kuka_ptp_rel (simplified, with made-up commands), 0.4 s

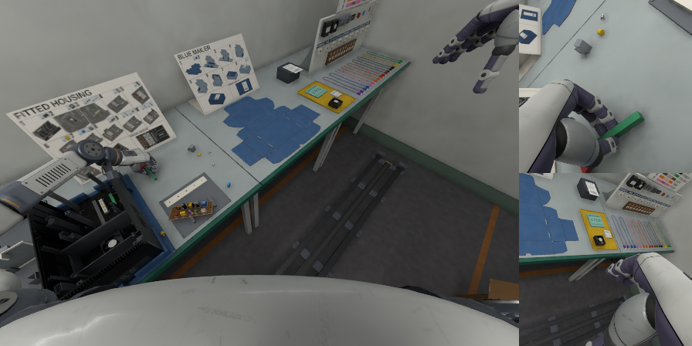R joints 0 119 21 106 -72 65 -154, 487 -391 451, 0 0 -100, 100 0 0, 96, tips 15 -12 123, 21 106 124, 4 106 125, -13 107 122, -28 104 102. L joints 40 66 -54 74 101 -46 -57, 561 464 14, 6 9 -99, -72 70 2, 5, tips 15 -37 124, 24 -57 126, 6 -57 125, -10 -40 61, -21 -40 55. Torso joints 679. Base. Head 0 54. Camera 123 0 614, 58 0 -81, 0 -100 0

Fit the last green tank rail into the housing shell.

R: PTP_REL {A1 -0.05, A2 0.02, A3 0.01, A4 -0.03, A5 0.01, A6 -0.02, A7 -0.01}
L: PTP_REL {A1 1.97, A2 2.45, A3 0.85, A4 3.56, A5 -1.07, A6 -2.67, A7 3.55}
L: GRIP(0.0)
L: SET_thumb({thumb_x -0.7, thumb_y 1.1, thumb_z 0.1})
L: SET_ring({ring_x 0.1, ring_y -0.9, ring_z -3.1})
L: SET_little({little_x -1.1, little_y -1.4, little_z -2.7})
